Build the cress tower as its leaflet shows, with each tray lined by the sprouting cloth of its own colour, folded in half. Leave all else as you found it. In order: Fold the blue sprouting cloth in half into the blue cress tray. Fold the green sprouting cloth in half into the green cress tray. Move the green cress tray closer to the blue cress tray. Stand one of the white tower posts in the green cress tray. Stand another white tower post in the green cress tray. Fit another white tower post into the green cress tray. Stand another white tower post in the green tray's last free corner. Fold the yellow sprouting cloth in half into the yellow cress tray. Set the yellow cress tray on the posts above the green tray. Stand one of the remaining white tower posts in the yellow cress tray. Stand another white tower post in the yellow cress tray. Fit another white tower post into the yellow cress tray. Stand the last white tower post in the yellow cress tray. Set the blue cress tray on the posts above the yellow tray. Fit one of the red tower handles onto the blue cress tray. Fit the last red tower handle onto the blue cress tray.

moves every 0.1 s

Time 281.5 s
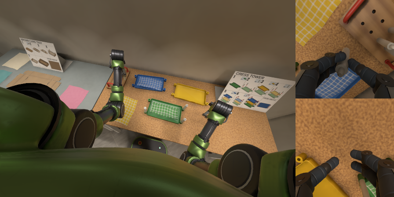C563 R610685314500600501426500433020t500481645i512518646m488518646e552659234 L445670397502600493462507592006t500513644i512494645m488485646e447647305

L543499471500506499500
L541499472500505499500
L539500472500505500500
L539502471499505500500
L540503470499505500500
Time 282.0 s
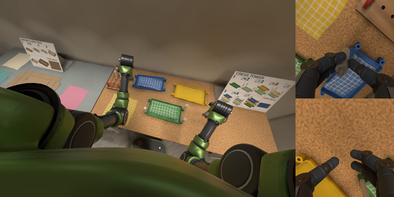C563 R610685314500600501426500433020t500481645i512518646m488518646e552659234 L462670386502600493470507595006t500513644i512494645m488485646e452651297

L541505468499505500500
L541507466500505500500
L541508465500505500500
L541509465500505499500
L539510467500505499500
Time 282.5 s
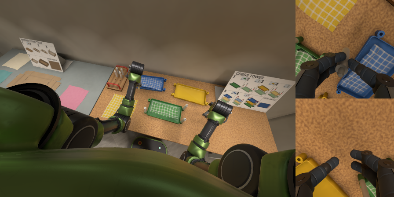C563 R610685314500600501426500433020t500481645i512518646m488518646e552659234 L479673373501600493476507597006t500513644i512494645m488485646e455655287

L537511468500505499500i500509496m500523488
L535511471500505500500
L531511473500505500500
L527512476499505500500
L522512480499505499500
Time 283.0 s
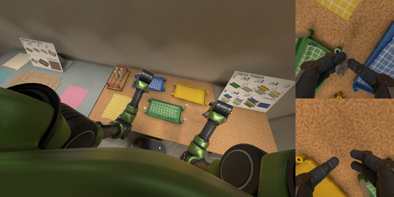C563 R610685314500600501426500433020t500481645i512518646m488518646e552659234 L492678361501600493483507598006t500513644i512494645m488485646e456656280

L517512485500504499500
L513512489500504499500
L509513492
L507512494
L504508496
